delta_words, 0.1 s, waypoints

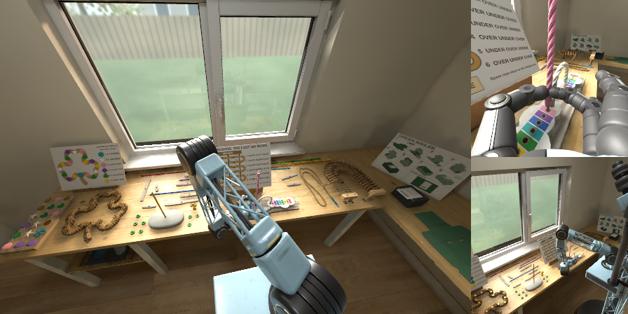R 126 820 556, 79 3 62, 62 0 -79, 0, tips 0 -13 158, 30 94 176, 0 9 160, -30 95 177. Base. Camera 906, 0 65 76, 100 0 0

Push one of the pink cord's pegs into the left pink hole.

R right 4 down 4 away 2 tipaway 0t500515490m500475482r500501499 B500500500
